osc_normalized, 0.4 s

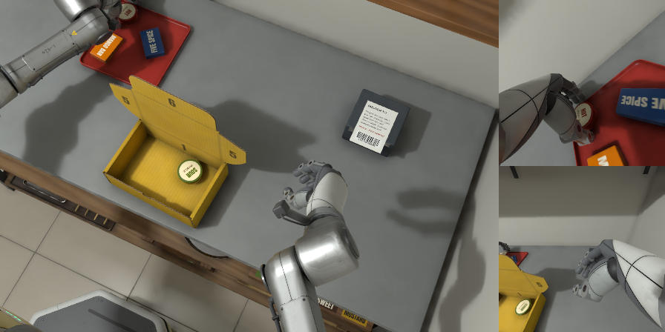R 552 -394 276, 14 56 -82, 97 -25 -1, 22, tips 15 32 134, 25 70 136, 6 70 135, -11 70 131. L 901 215 27, 13 5 -99, -99 7 -12, 70, tips 12 -8 134, 25 -94 136, 6 -94 135, -11 -95 132. Base. Camera 202 -469 1253, 33 16 -93, 42 -91 -1

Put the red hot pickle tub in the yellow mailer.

[0.000, 0.000, 0.000, 0.000, 0.000, 0.000, 0.58, 0.000, 0.000, 0.000, 0.000, 0.000, 0.000, 0.000, 0.000, 0.000, 0.000, 0.000, 0.000, 0.005, -0.003, -0.011, 0.000, 0.000, 0.000, -0.24, 0.008, -0.022, 0.000, 0.005, 0.029, 0.000, 0.000, 0.032, 0.000, 0.000, 0.032, 0.000, 0.000, 0.000, 0.000]
